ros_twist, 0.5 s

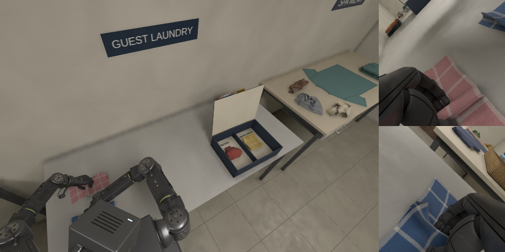R 361 170 13, 0 1 -100, 0 100 1, 24, tips 12 17 104, 17 54 105, 3 54 105, -11 48 103, -23 76 91. L 570 170 13, 0 -1 -100, 0 100 -1, 20, tips 12 -18 105, 17 -51 105, 3 -51 105, -10 -50 102, -24 -48 92. Base. Camera -49 -157 1116, 54 -33 -77, -47 -88 5

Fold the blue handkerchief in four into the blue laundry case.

right_twist: {linear: {x: 0.000, y: 0.000, z: 0.000}, angular: {x: 0.00, y: 0.00, z: 0.00}}
right_gripper: {position: 0.009}
right_thumb: {thumb_x: 0.001, thumb_y: 0.009, thumb_z: 0.001}
right_index: {index_x: 0.000, index_y: -0.015, index_z: 0.001}
right_middle: {middle_x: 0.000, middle_y: -0.013, middle_z: 0.001}
right_ring: {ring_x: 0.000, ring_y: -0.014, ring_z: -0.001}
right_little: {little_x: 0.000, little_y: 0.000, little_z: 0.000}
left_twist: {linear: {x: 0.000, y: 0.000, z: 0.000}, angular: {x: 0.00, y: 0.00, z: 0.00}}
left_gripper: {position: 0.000}
left_thumb: {thumb_x: -0.001, thumb_y: -0.015, thumb_z: 0.001}
left_index: {index_x: 0.000, index_y: 0.014, index_z: 0.000}
left_middle: {middle_x: 0.000, middle_y: 0.015, middle_z: 0.000}
left_ring: {ring_x: 0.000, ring_y: 0.016, ring_z: 0.000}
left_little: {little_x: 0.002, little_y: 0.012, little_z: 0.000}
cmd_vel: {linear: {x: 0.000, y: 0.000}, angular: {z: 0.000}}
